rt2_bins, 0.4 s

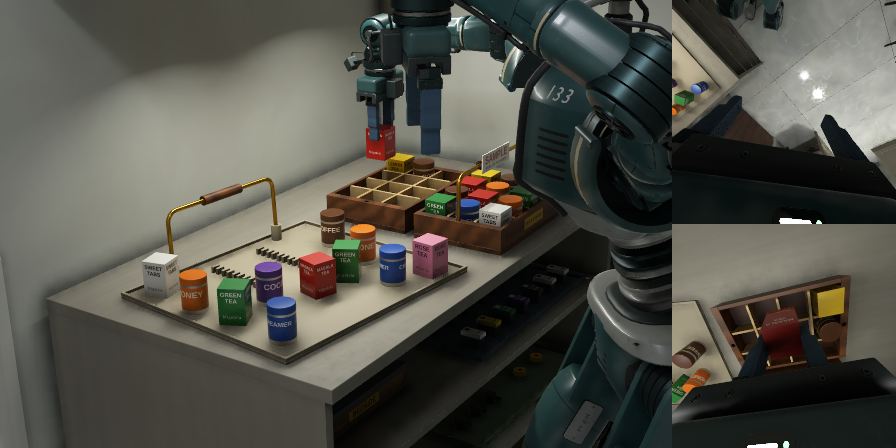R 279 -735 155, 0 1 -100, -62 -79 0, 42. L 334 269 437, 0 0 -100, 0 100 0, 110. Base. Camera 505 1489 776, -5 -94 -35, -100 7 -3

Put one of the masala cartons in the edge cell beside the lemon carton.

0 122 113 120 129 129 126 179 128 128 128 128 128 128 0 128 128 128
